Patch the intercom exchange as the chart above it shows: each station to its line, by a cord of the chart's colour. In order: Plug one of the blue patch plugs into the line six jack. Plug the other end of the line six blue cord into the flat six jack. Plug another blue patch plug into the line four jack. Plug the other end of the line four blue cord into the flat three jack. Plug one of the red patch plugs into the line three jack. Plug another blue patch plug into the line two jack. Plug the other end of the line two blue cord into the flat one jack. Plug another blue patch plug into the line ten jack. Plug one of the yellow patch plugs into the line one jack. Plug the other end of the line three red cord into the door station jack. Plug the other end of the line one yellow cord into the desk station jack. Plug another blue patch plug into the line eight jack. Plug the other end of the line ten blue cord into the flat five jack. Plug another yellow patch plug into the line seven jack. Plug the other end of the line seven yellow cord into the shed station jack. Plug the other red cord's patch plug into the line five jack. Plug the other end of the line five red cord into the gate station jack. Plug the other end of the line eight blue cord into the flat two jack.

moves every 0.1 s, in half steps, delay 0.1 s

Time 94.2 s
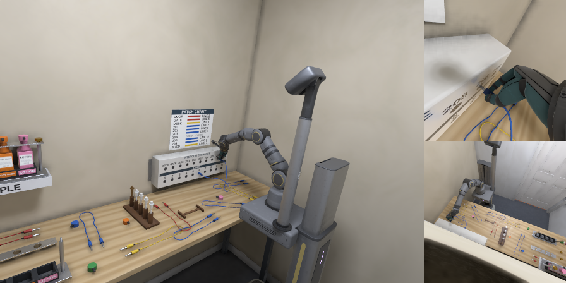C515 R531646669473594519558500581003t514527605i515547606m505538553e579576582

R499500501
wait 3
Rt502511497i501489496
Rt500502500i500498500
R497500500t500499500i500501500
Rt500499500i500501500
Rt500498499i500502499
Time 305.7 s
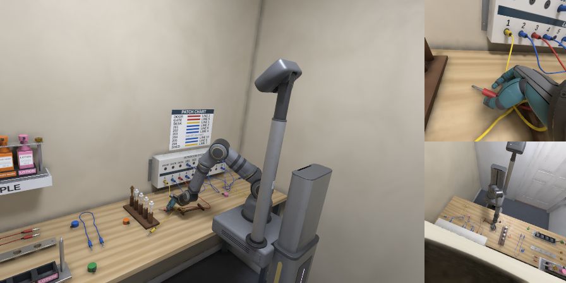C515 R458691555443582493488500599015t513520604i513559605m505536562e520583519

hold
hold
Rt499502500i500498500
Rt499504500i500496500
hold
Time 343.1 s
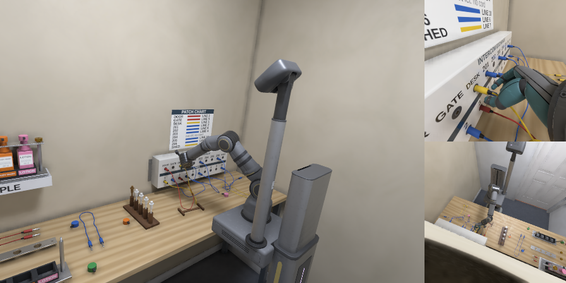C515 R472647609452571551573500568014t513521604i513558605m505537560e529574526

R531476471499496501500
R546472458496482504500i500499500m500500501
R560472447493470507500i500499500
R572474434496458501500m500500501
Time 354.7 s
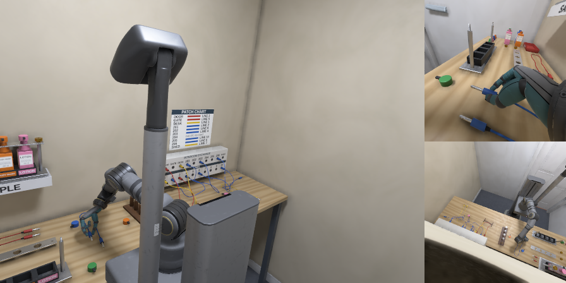C515 R388677473530580448416496446004t513527604i514550605m506538552e429600458

R499330544478536520500t501506499i501494498
R498334554475538523500t501508498i501492498
R497336561474540525500t501510497i501491497
R497336564472540526500t501511497i502489496
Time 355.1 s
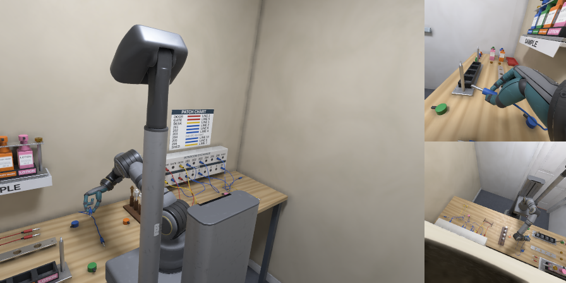C515 R387651478511576436409482463004t513527604i513549605m506538553e437586458

R497336561471540527500t501513496i502488495m500500499
R500334552469540529500t501514495i502486494
R502332544468540530500
R503330531467538532500i502487495e549446481
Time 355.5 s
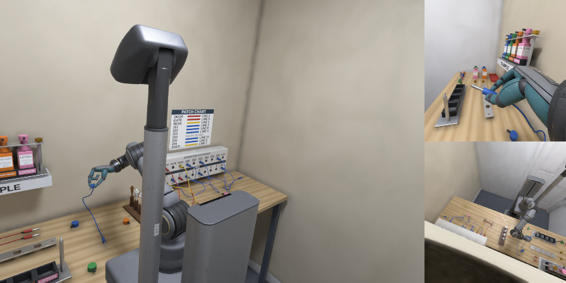C515 R386626487486565426407465487003t513528604i513549604m506538553e445579461

R505330521465538533500t502514495e549446472
R504330513463536536500e549444464
R507330507461534538500
R507330504460532539500
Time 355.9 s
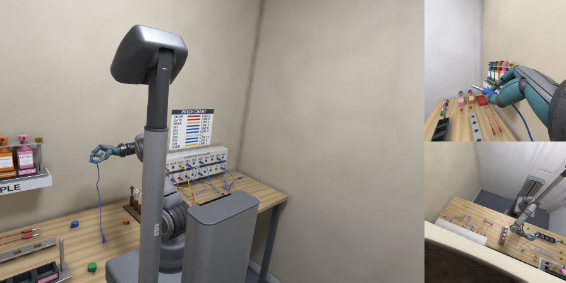C515 R385599491460547421415450513003t514528604i513549604m506538552e453570457

R507330501457530539500
R506330500456528540500
R504330499456526540500
R504330499454524542500
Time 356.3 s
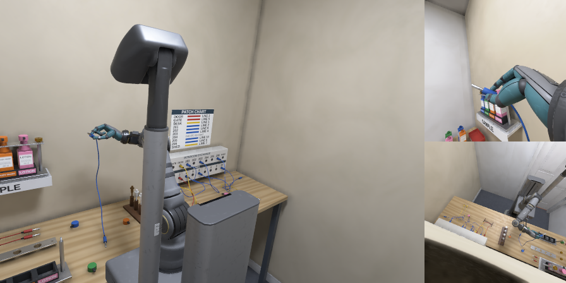C515 R385572492440519422431439538003t514528604i513549604m506538552e461562450

R504332499454520542500
R503332497451518542500
R503332497451516542500
R500332494450512543500
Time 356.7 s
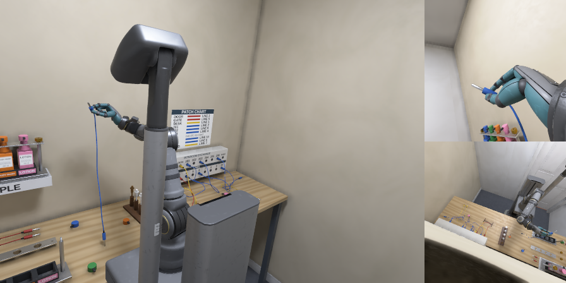C515 R386544491431487429450438560003t514528604i513549604m506538552e468558443

R498332490450510543500
R492338470451504542500
R486350445450500541500
R476378407450492535500
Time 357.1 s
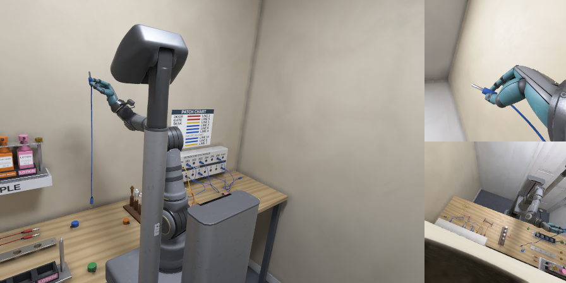C515 R385517490434454441467447578003t514528604i513549604m506538552e472556438

R468410375450486529500
R462448349449482521500t500513495
R459476335451478517500
R457492328454476511500t500510497i502488496
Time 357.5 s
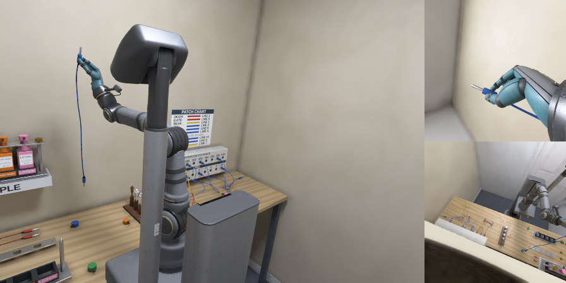C515 R381500474447429453471463588002t514528604i513549605m506538552e477554431

R457500328456476508500t500505499i501493498
R459502338462476505500t500504499i501494498
R463502351466478503500i501495498m500500501
R469502373475482503500
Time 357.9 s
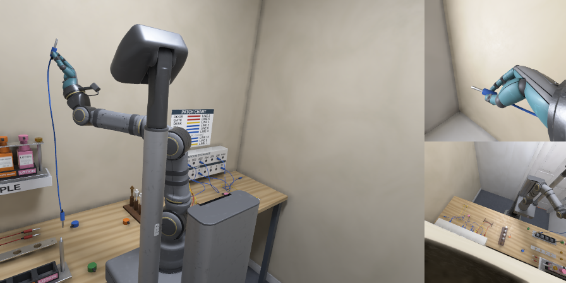C515 R375499448456417465461483590004t513527604i513549605m506538552e479554427

R474502397479484502500
R482500424486488500500
R486500445490492502500
R492500468
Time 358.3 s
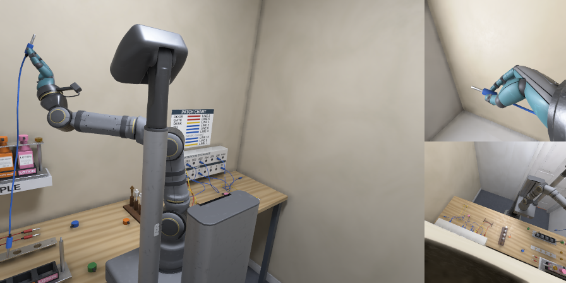C515 R370499430460412473453494588004t513527604i514549604m506538553e476554426

R497498486497498500500
hold
hold
hold
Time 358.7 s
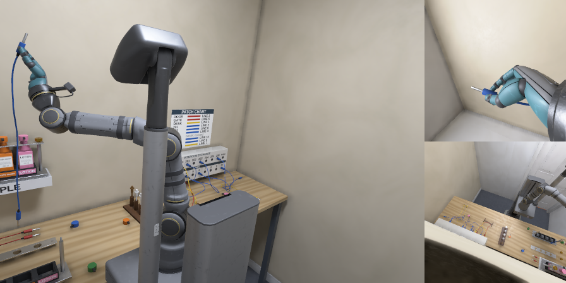C515 R369499425461412474451496587004t513527604i514549604m506538553e474554426

R500500503
hold
hold
hold
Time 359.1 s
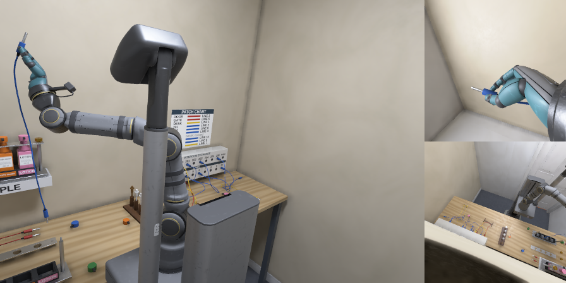C515 R369499425461412474451496587004t513527604i514549604m506538553e474554426

R500498506
hold
hold
hold
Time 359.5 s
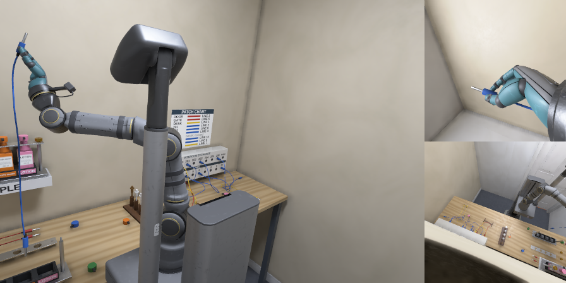C515 R369499425461412474451496587004t513527604i514549604m506538553e474554426

hold
hold
hold
B500498500
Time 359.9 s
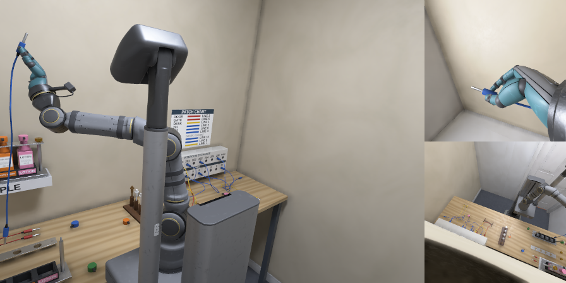C515 R369499426461412474451496587004t513527604i514549604m506538553e474554426

B500494500
B500488500
B499481500
B499475500
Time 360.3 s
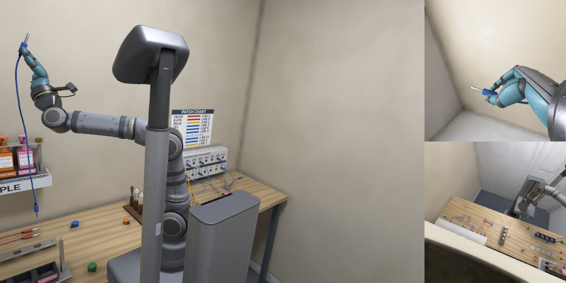C515 R370499427461412474451496587004t513527604i514549604m506538553e476554427

B498470500
B498465499
R500500503 B498459499
B499454500
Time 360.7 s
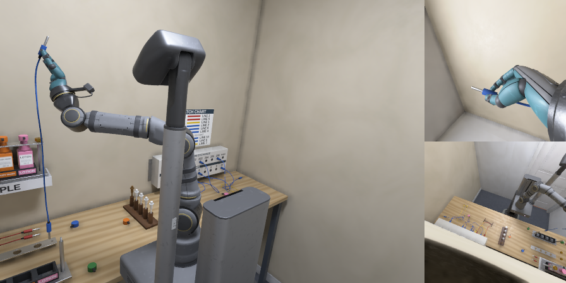C515 R380499435461412474451496587004t513527604i514549604m506538553e485554435

B498449500
B498445500
B498441499
B498437499
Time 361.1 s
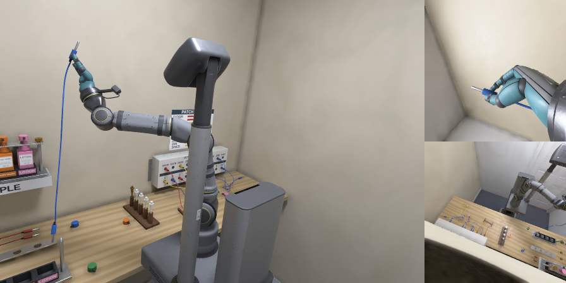C515 R395499449461412474452496587004t513527604i514549604m506538553e501554449

B497433499
B497431500
B497428500
B497426499
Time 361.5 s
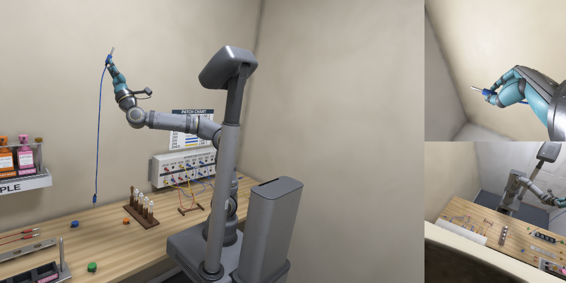C515 R416499467461412474452496587004t513527604i514549604m506538553e521554467

Rt502505499 B497424499
B497424499
B497423500
B497423500
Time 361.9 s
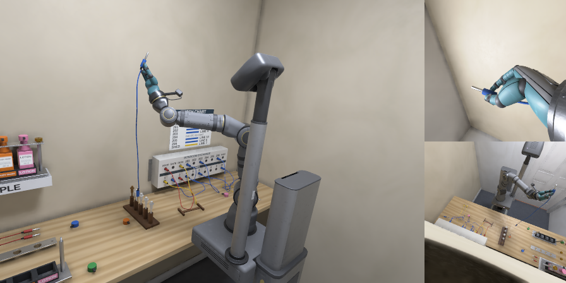C515 R440499488461412474452496588004t514527604i514549604m506538553e545554487

Rt500506498 B497423499
B497424499
B497425499
B497426500
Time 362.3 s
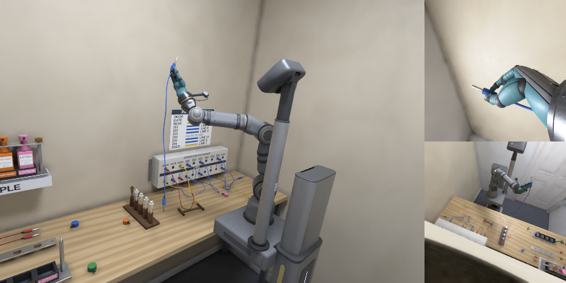C515 R464499509461412474452496588004t515527604i514549604m506538553e569554509

B497429500
B497432499
B497435499
B497438499
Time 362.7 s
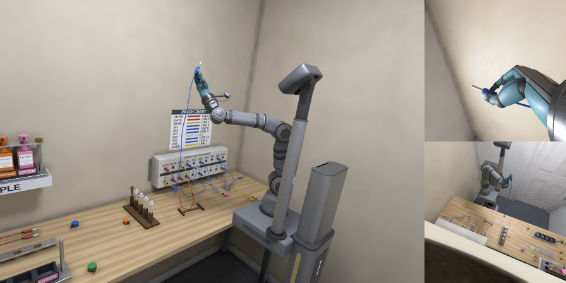C515 R487499529461412474452496588004t515527604i514549604m506538553e592554528

B498442500
B498446500
B498450500
B498455499
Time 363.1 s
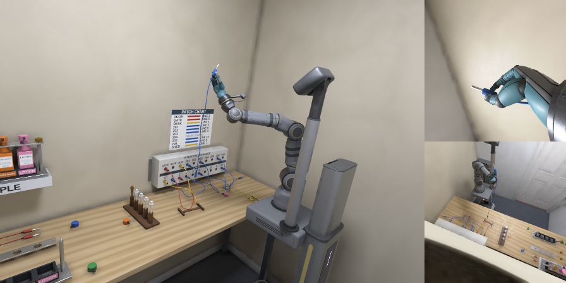C515 R505499545461412474452496588004t514527604i514549604m506538553e610554544

B499461499
B499466500
B499472500
B499477500
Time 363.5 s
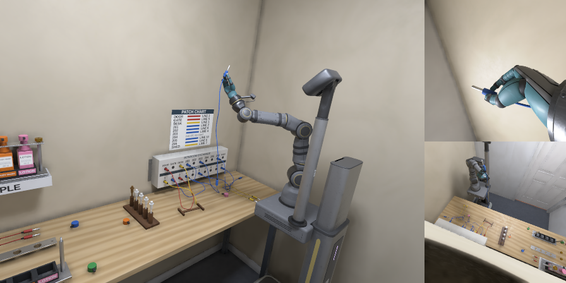C515 R518499557461412474452496588004t514527604i514549604m506538553e623554555

B499483500
B499489500
hold
Rt499505499i501494498
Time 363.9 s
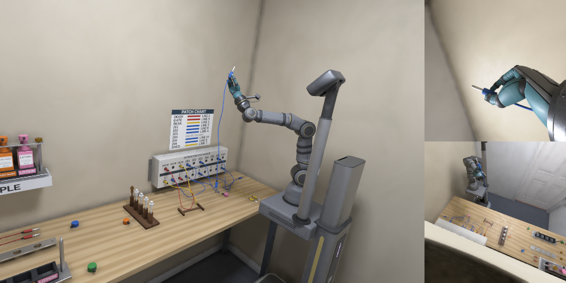C515 R524499562461412474452496588004t514527604i514549604m506538553e629554560

hold
hold
hold
hold
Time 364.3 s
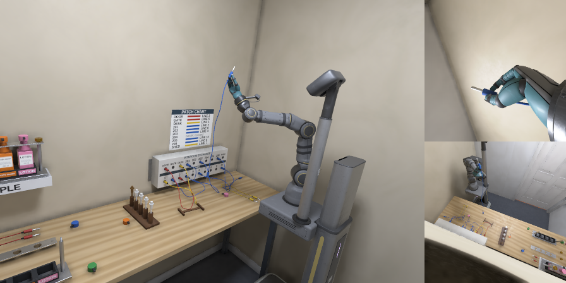C515 R524499561461412474452496588004t513527604i514549604m506538553e629554560

hold
hold
hold
hold
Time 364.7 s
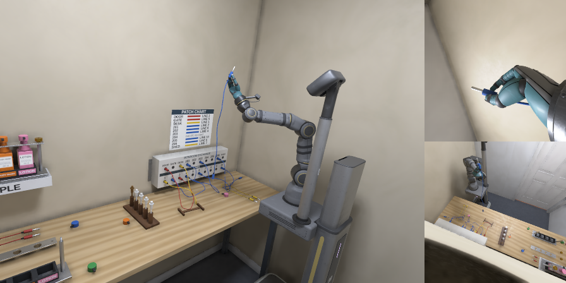C515 R524499561461412474452496588004t513527604i514549604m506538553e629554560

hold
Rt501506498
hold
hold
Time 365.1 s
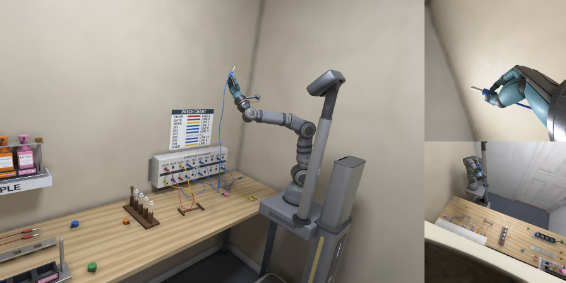C515 R524499561461412474452496588004t513527604i514549604m506538553e629554560

hold
hold
hold
hold
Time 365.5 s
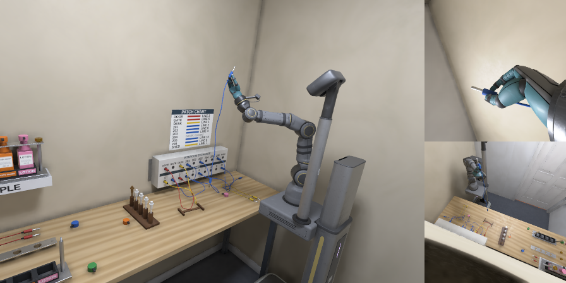C515 R524499561461412474452496588004t513527604i514549604m506538553e629554560

hold
hold
R503520503497500497500
R506544500494502492500
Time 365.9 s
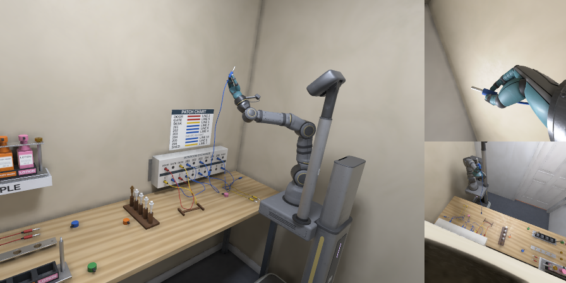C515 R524499561461412474452496588004t513527604i514549604m506538553e629554560

R510578495490506485500
R512604493485512478500
R515630492482520472500t501507499i501493498
R518650498478530468500t501508498i501492497
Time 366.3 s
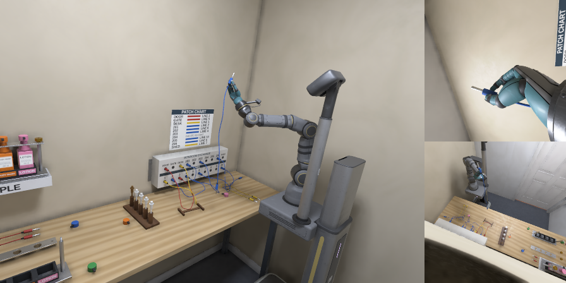C515 R525509561455413479454502589004t514527604i514549604m506538553e633554560

R523658511479542464500t501510497i501490496
R529658522479550461500t502512497i502489496
R534648534480558457500t502513496i502488495
R535638544482564455500t502515495i502486494m500500499
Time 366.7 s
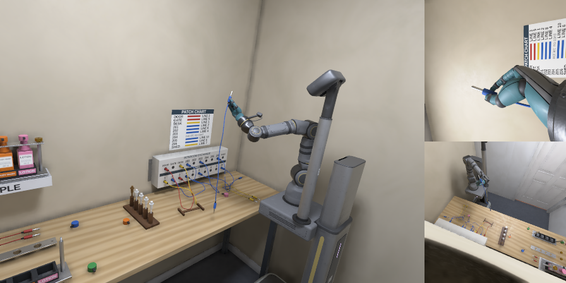C515 R527532562438422498473519595003t514527604i513548604m506538553e635554559

R536622553483566454500
R534610560484568452500
R533600564486566451500
R530596564486566448500
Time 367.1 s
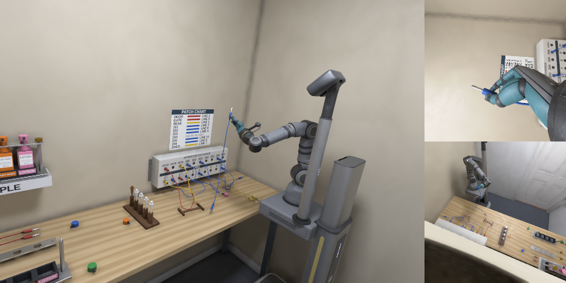C515 R532553570426439528512529595003t514528604i513548604m506538552e632554558

R526592563486562445500
R520592563484560444500
R516594565483556443500
R512596569480554443500
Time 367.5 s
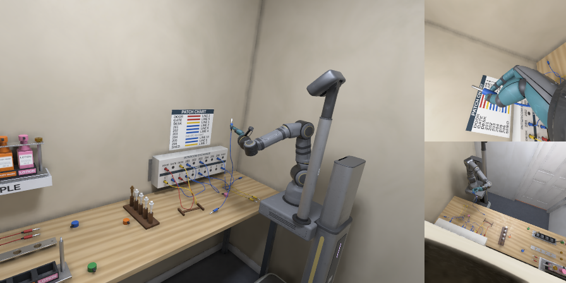C515 R537569580426464557550527582003t514528604i513548604m506538552e625555558

R508600573477550440500t501512496i502488495
R504604578471546437500t500507498i501493498
R500612582467538436500t500505499i501494499
R494620585461530436500i501494498m500500501
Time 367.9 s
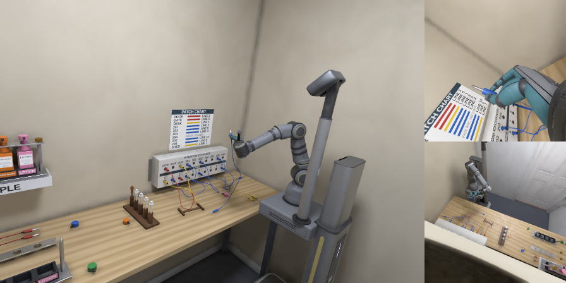C515 R539585591438494579577514562003t514528604i513549604m506538552e616558560

R492626591457522438500
R490632595454512441500t501508498i501492497
R490634598452504446500t501511497i501491497
R492636599452496452500t502512496i502490496
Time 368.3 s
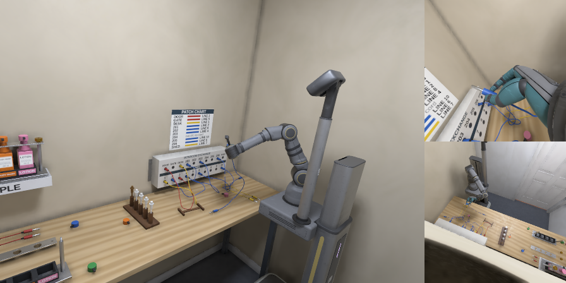C515 R538605605454530584587498549004t514527605i513548604m506538553e607562564

R492636596452490458500t502513495i502488495
R493638595452484463500t502514495i503486494
R493640595454480468500t501515495m500500499
R493642595457480473500
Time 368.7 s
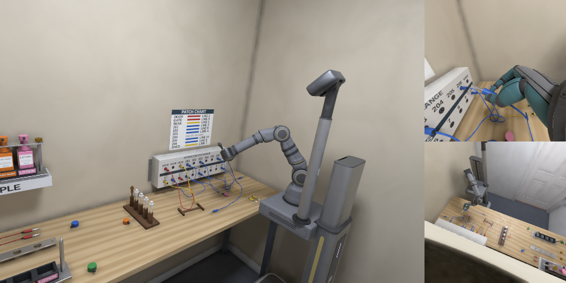C515 R537628619463560571584489553003t514528604i514548604m506538553e601567571

R490640595460480479500i501486494
R485638595463482484500
R475626594469482493500
R466608592476486499500
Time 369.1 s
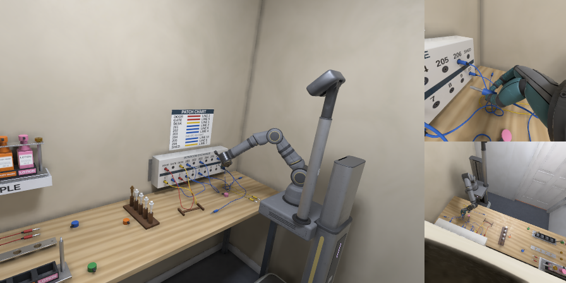C515 R535650633466578552577492563002t513528604i515548604m506538552e596574581

R457582583485490505500
R454558572
R459538555496496504500
R467522541t503515495
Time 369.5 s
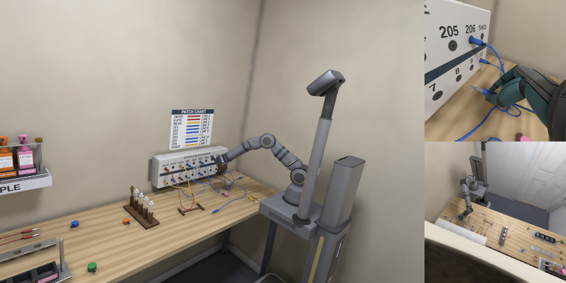C515 R529665646463584541573499568002t513528604i514548604m506538552e591584589

R480512525
Rt503510497i501491497
Rt501506498i500495498
Rm500500501
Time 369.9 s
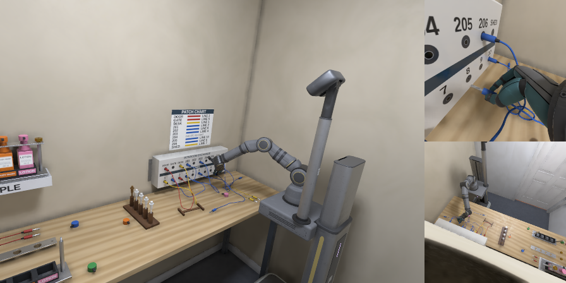C515 R525669651462584540572500569003t514528604i514548604m506538552e589590592

hold
hold
hold
hold
R500498500
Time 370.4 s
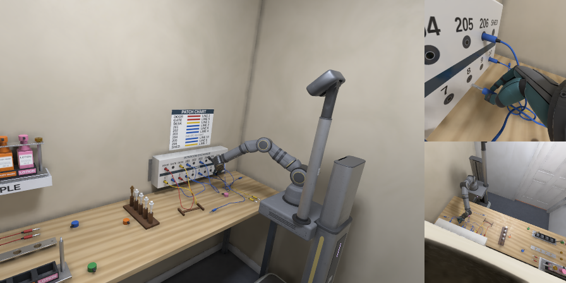C515 R525669651462583540572500569003t515527604i513549604m506538553e589590592

R501496499
hold
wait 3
R503498508500498500500
R503498517499496499500
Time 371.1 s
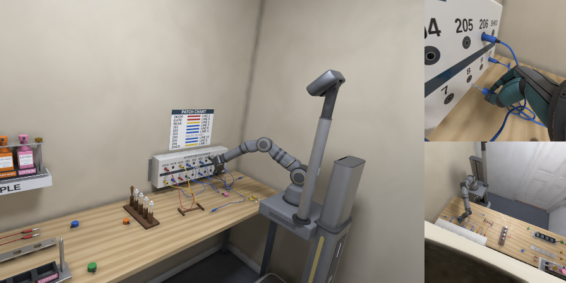C515 R525668651462583540572500569003t515527604i513549604m506538553e589590592

R505496524497496497500
R504496525496496496500
R501498523497496497500
R495500517
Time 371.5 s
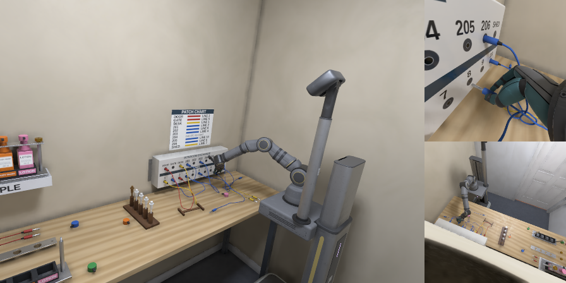C515 R525668653462584538571500570003t515527604i513549604m506538553e590590593

R491500516
R489498514
R489498514
R492498512t499506498
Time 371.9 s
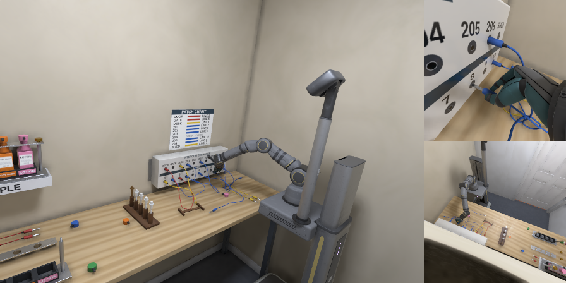C515 R524668656462585537570500571003t515527604i513549604m506538553e589592594

R493498510
R495498509
R495498509
R495500509
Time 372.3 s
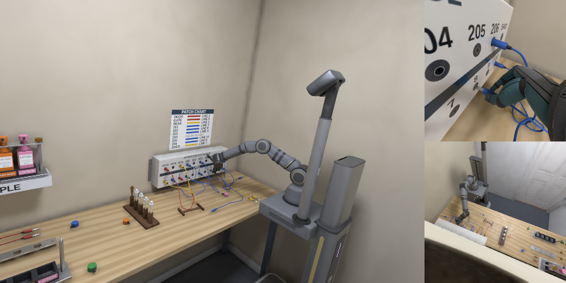C515 R523668657462585537570500571003t513527604i513549604m506538553e589594595

R493500507t501508498i501492497
R493500507t503509498i502491497
R495500509t503511497i502490496
R495500509t503512497i502489496
